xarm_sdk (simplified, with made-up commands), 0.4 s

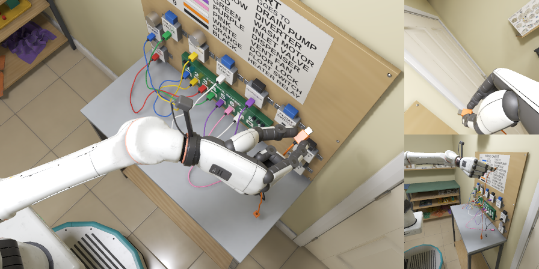R 699 -373 606, 93 -25 -26, -25 -97 0, 2, tips 21 51 177, 22 85 179, 9 64 88, -15 61 79, -31 60 72. Base. Camera 362 -459 1368, 27 27 -92, 69 -72 -1
arm.set_servo_cartesian([698.7, -373.5, 606.5, 179.5, -74.8, -14.2])
arm.set_gripper_position(15)
arm.move_thumb(21.5, 50.7, 177.4)
arm.move_index(22.1, 84.8, 178.9)
arm.move_middle(9.5, 64.0, 88.4)
arm.move_ring(-14.7, 61.1, 79.4)
arm.move_little(-31.2, 59.6, 72.0)
base.move(0.0, 0.0, 0.0)

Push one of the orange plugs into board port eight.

arm.set_servo_cartesian([702.7, -365.7, 579.6, 179.6, -74.7, -14.3])
arm.set_gripper_position(0)
arm.move_thumb(21.5, 61.7, 174.3)
arm.move_index(24.1, 72.8, 176.0)
arm.move_middle(9.4, 64.0, 88.4)
arm.move_ring(-15.1, 61.5, 79.0)
arm.move_little(-30.3, 59.2, 72.3)
base.move(0.1, 0.1, 0.0)
